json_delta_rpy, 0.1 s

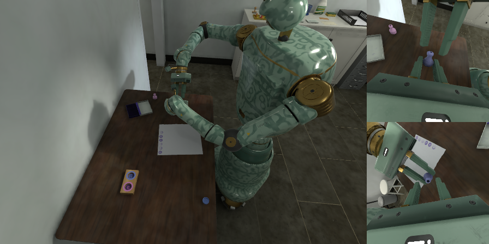R 446 -187 144, 21 60 -77, 56 -72 -41, 40. L 460 -158 113, -25 -72 -64, -94 34 -1, 26. Base. Camera 647 606 816, -19 -65 -73, -97 25 3

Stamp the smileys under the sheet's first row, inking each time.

{"right": {"position": {"x": 1.4, "y": 4.1, "z": -4.2}}, "left": {"grip": 0.14}}
